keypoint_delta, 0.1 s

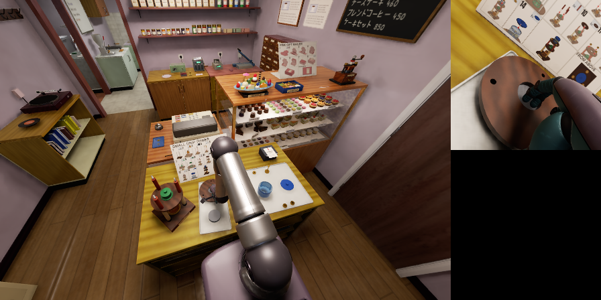R -72 935 511, -1 100 4, -35 -4 94, 74, tips 15 2 124, 23 92 125, 6 92 125, -10 40 67, -21 39 60. Base. Camera 978, 0 70 72, 100 0 0

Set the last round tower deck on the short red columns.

R500504500501501496498501505t500500500i500500500m501500500r500500500l500501500 B500500500
